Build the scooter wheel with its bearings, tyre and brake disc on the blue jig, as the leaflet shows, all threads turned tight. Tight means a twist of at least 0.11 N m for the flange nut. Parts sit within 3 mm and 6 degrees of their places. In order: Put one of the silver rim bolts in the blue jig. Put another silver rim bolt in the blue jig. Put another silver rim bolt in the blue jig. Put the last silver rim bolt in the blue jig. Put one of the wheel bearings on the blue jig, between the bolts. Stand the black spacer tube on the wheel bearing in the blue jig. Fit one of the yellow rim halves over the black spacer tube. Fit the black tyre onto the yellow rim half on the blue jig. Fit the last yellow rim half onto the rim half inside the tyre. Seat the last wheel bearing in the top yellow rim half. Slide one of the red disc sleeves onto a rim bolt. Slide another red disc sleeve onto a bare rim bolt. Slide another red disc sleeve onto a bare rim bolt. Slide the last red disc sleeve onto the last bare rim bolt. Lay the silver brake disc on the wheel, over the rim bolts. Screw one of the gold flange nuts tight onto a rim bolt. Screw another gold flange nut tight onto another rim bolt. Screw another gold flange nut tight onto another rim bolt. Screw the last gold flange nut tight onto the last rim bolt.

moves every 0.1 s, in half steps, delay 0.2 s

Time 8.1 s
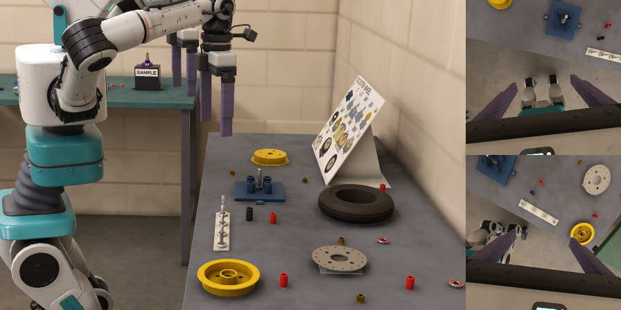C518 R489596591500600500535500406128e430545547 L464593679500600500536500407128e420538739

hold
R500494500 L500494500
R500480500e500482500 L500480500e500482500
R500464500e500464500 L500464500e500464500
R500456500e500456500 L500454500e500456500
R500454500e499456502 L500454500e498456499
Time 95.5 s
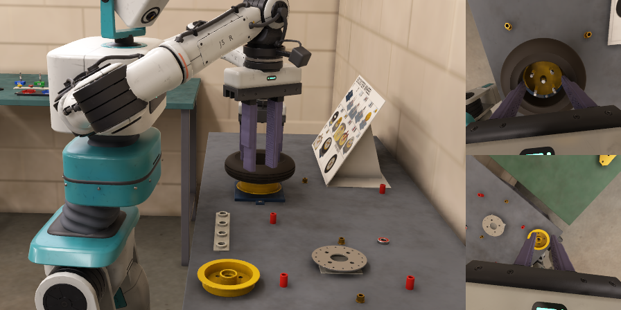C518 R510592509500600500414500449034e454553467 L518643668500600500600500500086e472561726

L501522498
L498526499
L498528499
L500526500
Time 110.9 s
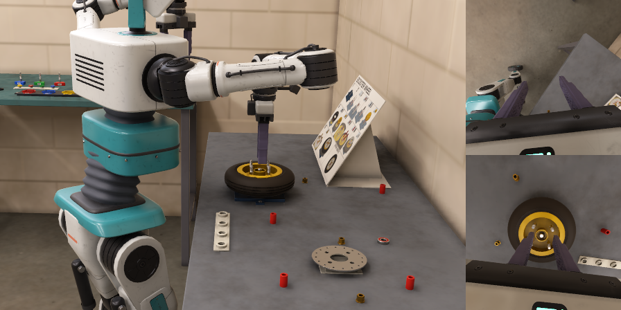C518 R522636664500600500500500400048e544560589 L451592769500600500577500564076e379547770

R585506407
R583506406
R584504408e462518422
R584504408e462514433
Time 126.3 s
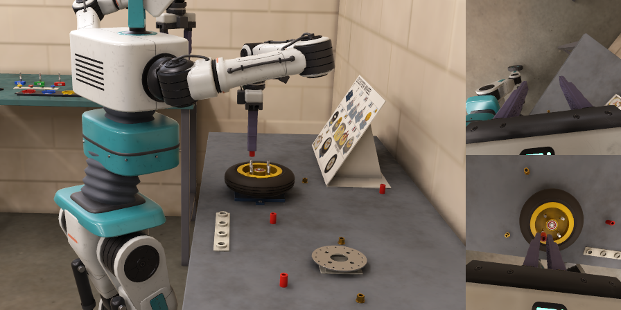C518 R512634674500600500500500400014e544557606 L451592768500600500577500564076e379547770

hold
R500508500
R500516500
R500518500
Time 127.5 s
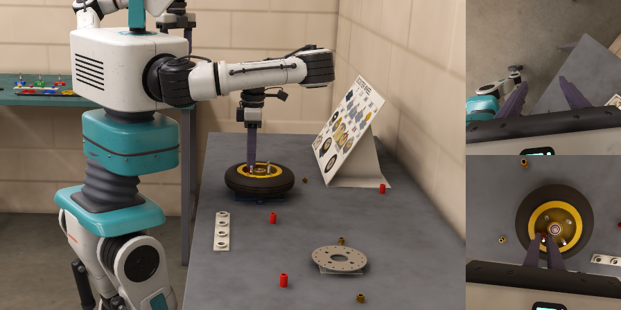C518 R512646674500600500500500400014e545563608 L451592768500600500577500564076e379547770

R500500500500500500510
hold
hold
hold
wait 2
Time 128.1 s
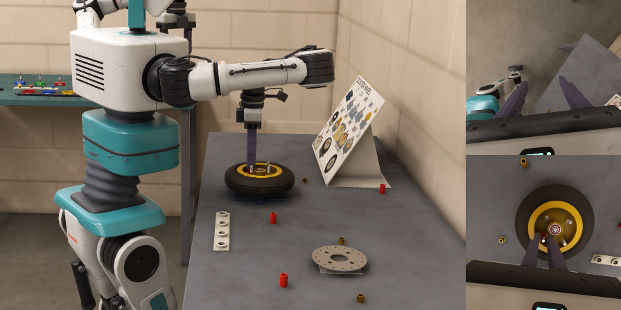C518 R512646674500600500500500400024e545563608 L451592768500600500577500564076e379547770

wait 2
R501466498
R509434496500496500515
R542436489499482497500
R578458481499470494500e498482451
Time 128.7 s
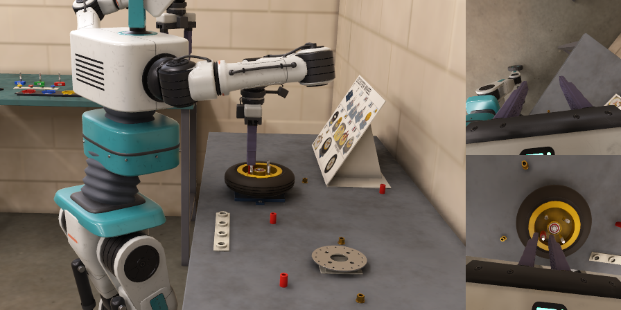C518 R513639673500600501501500400024e545560606 L451592769500600500577500564076e379547770

R603482482500460493500e498494447
R616500488503454492500e498508454
R621506496504454490500
R622506501504454490500
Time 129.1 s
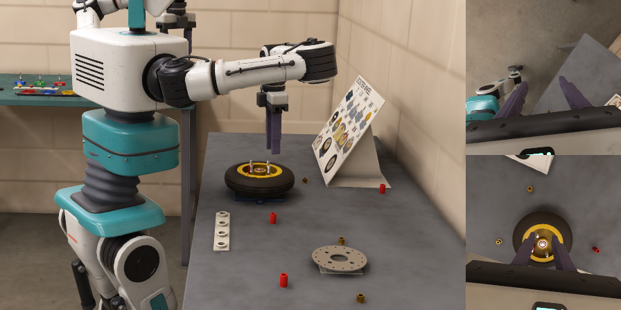C518 R534634670505600502530501404039e544559595 L451592768500600500577500564076e379547770

R622506506504452490500
R621506507504452490500
R622506506506452490500e501510498
R622506506508452491500e503512507
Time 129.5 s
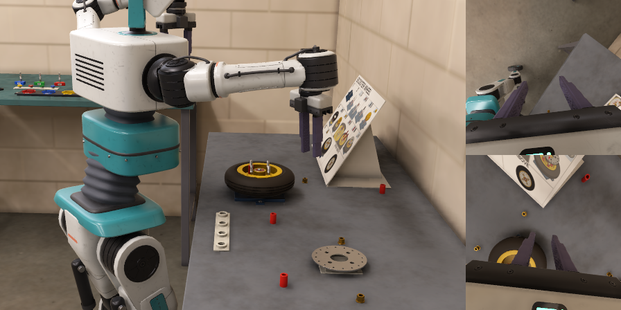C518 R561635671508599507561501421039e544563591 L451592768500600500577500564076e379547770

R621504507508454491500e504514517
R618506508507454493500
R609508507507456493500
R602510507507460493500
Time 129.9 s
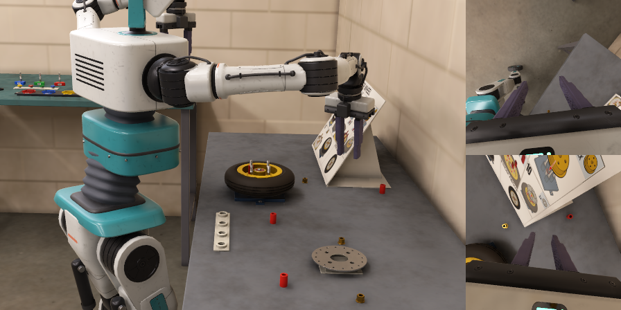C518 R588636672508598516585501448039e545566595 L451592768500600500577500564076e379547770

R583530507506468494500
R560560507505476496500
R537572505505484496500
R516570505502494497500
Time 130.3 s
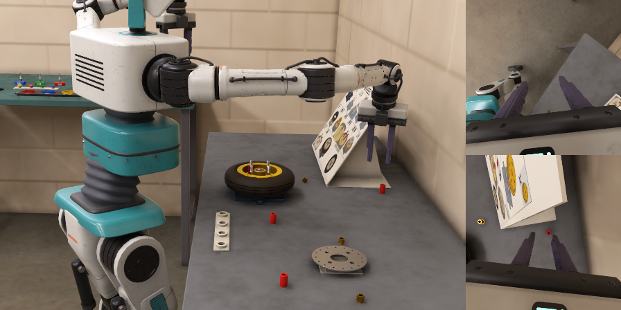C518 R606643672506597522596501471039e545573608 L451592769500600500577500564076e379547770

R504548505
R501520503
hold
hold
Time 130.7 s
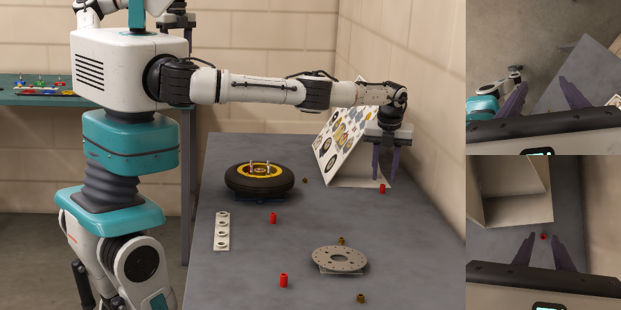C518 R608654673506597524597500474039e545579611 L451592769500600500577500564076e379547770

R498520499
R498538499
R500528500
R500508500
